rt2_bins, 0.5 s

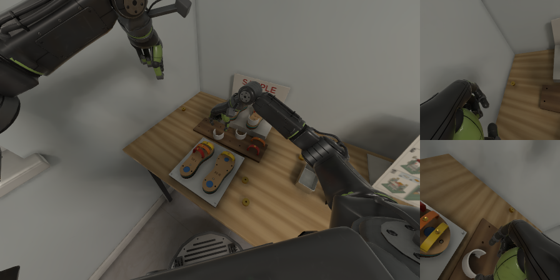R 562 -151 84, 0 0 -100, 70 71 0, 36, tips 15 12 125, 15 82 125, 6 44 74, -10 40 66, -21 39 60. L 571 46 331, 0 0 -100, -100 0 0, 16, tips 17 -25 106, 17 -69 107, 6 -44 74, -10 -40 66, -21 -39 59. Base. Head -11 49. Camera 100 -16 534, 64 -13 -75, -20 -98 0

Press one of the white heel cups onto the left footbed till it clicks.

0 136 120 124 128 128 128 153 128 128 128 128 128 128 128 128 128 128 128 128 128 128 128 128 128 128 128 128 128 212 128 128 128 128 128 128 128 128 128 128 128 128 128 128 128 128 128 128 128 128
